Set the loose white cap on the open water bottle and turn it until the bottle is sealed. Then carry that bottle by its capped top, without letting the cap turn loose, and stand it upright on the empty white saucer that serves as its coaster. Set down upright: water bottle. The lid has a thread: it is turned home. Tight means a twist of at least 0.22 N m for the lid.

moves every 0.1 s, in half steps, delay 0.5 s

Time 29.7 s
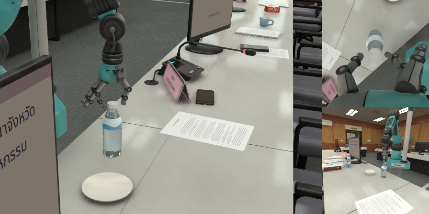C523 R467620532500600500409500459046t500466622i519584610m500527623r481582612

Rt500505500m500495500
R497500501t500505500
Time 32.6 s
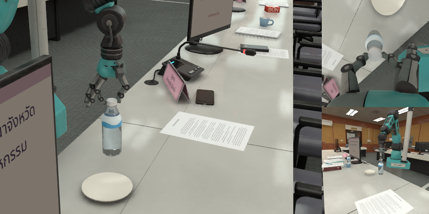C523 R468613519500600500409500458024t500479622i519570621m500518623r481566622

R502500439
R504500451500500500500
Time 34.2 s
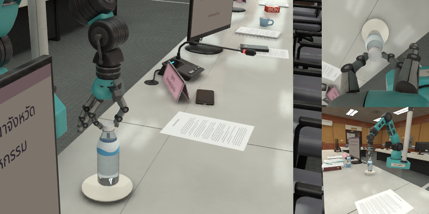C523 R470614482500600500409500458024t500479622i519574618m500518623r481565622

R498502499
R500500500
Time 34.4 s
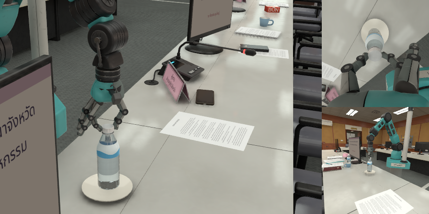C523 R470616482500600500409500458024t500479622i519574618m500518623r481565622

R500500500
hold
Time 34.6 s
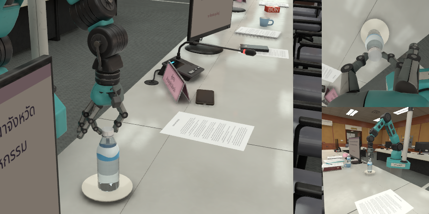C523 R470618482500600500409500459024t500479622i519574618m500518623r481565622

hold
R500502500t500508498m500487496
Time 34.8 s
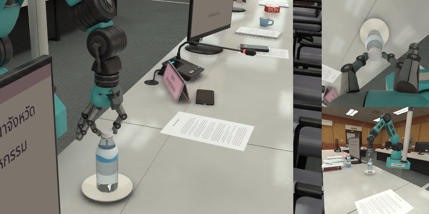C523 R469619482500600500409500459024t500479622i519574618m500518623r481565622

Rt500499500m500499500
Rm500501500
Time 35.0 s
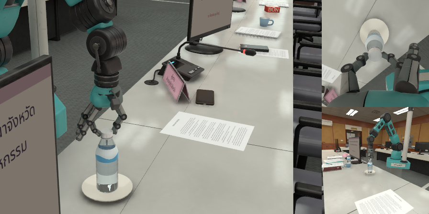C523 R469619482500600500409500459024t500479621i519574618m500518623r481565622

hold
Rt500499500m500501500
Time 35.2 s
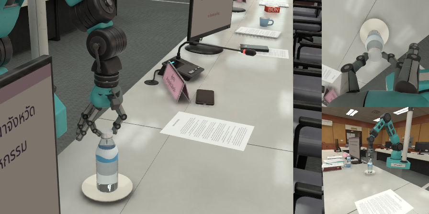C523 R469619482500600500409500459024t500479621i519574618m500518623r481565622

hold
Rt500495500i500501499m500505500r500501499
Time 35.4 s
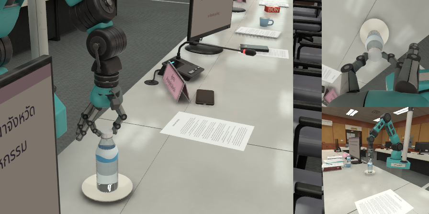C523 R469619482500600500409500459024t500479621i519574618m500518623r481565622

Rt500490500i500506495m500509500r500510495
Rt500488500i500507495m500511500r500514492
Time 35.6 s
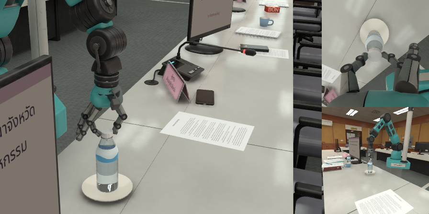C523 R469619482500600500409500459027t500477622i519574618m500519623r481565622

Rt500487500i500510493m500512500r500512493
Rt500492500i500508494m500509500r500510493
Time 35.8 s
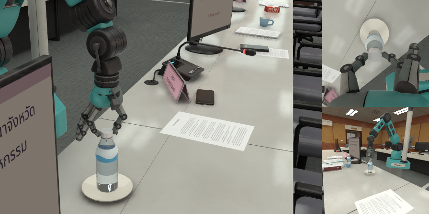C523 R469619482500600500409500459028t500477622i519574618m500520623r481565622

Rr500508495
Rr500506495
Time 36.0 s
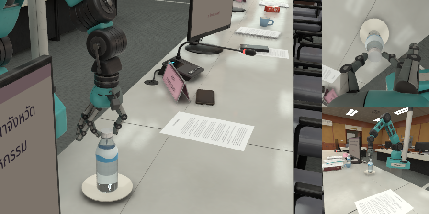C523 R469619482500600500409500459030t500476622i519574618m500521623r481565622

Rr500504497
R500490500i500501499
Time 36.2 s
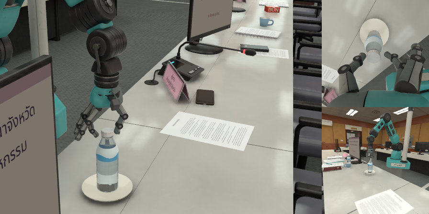C523 R469619482500600500409500459043t500470622i519578615m500527623r481573618

R500472500
R500452500
